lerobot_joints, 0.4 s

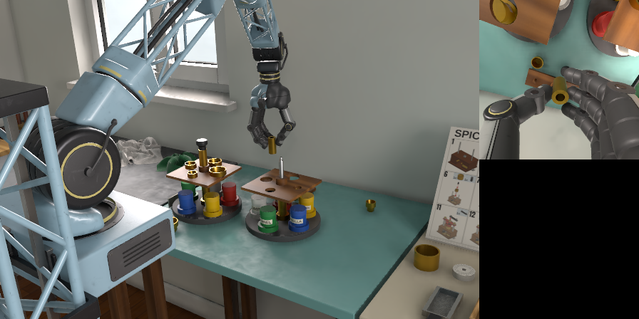R joints 8 49 26 82 -25 54 -80, 835 120 194, 2 0 -100, -27 96 -1, 18, tips 0 -20 176, 30 15 177, 0 21 178, -30 15 177. Torso joints 570. Camera -401 -733 713, 73 58 -36, 61 -79 -5
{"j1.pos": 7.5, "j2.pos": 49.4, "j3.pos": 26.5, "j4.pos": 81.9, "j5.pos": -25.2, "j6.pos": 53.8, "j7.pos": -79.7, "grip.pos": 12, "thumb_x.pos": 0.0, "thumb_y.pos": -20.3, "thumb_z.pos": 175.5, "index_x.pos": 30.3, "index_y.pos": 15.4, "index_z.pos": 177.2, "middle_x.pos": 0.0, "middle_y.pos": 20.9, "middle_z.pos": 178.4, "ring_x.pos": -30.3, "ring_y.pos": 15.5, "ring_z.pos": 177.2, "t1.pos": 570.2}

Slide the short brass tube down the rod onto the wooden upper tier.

{"j1.pos": 17.1, "j2.pos": 37.8, "j3.pos": 28.8, "j4.pos": 96.5, "j5.pos": -22.4, "j6.pos": 51.5, "j7.pos": -84.6, "grip.pos": 2, "thumb_x.pos": 0.0, "thumb_y.pos": -13.0, "thumb_z.pos": 172.9, "index_x.pos": 30.3, "index_y.pos": 12.4, "index_z.pos": 176.2, "middle_x.pos": 0.0, "middle_y.pos": 9.9, "middle_z.pos": 175.4, "ring_x.pos": -30.3, "ring_y.pos": 12.5, "ring_z.pos": 176.2, "t1.pos": 570.2}
